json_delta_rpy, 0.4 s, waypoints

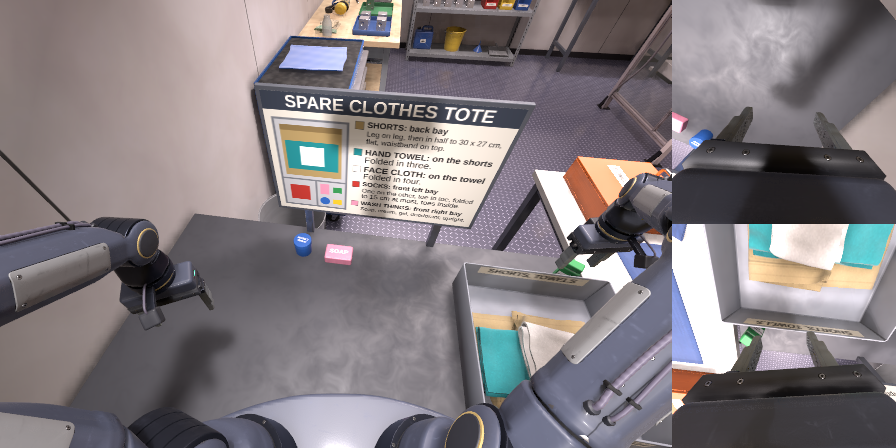R 443 -567 201, 6 -5 -100, -4 100 -5, 64. L 307 300 231, 0 0 -100, -34 94 0, 89. Base. Head 0 49. Camera 50 -1 785, 66 0 -75, 0 -100 0

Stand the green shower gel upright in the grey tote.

{"right": {"position": {"x": 32.4, "y": -54.6, "z": -21.4}, "rotation": {"roll": 1.0, "pitch": -3.1, "yaw": -27.3}, "grip": 0.61}, "left": {"position": {"x": 0.1, "y": -0.3, "z": 0.0}}, "base": {"forward": -0.1, "left": 0.0, "turn_left": 0.0}, "head": {"pan": 0.1, "tilt": -0.1}}
